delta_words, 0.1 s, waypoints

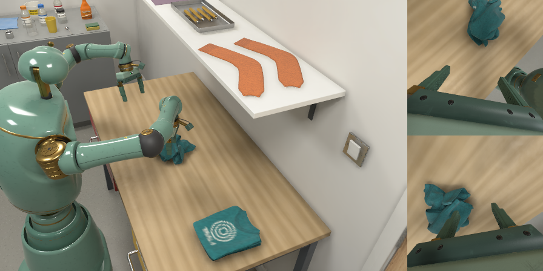R -106 1017 1201, -1 100 0, -16 0 -99, 72. L -303 937 1479, 22 94 -28, -55 -12 -83, 110. Base. Camera 1142, 2 62 78, 100 -3 0

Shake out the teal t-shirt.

R right 3 down 3 away 12 cw 9 open 1 L left 12 up 6 away 14 tipnear 2 cw 5 tipright 3 B500501500
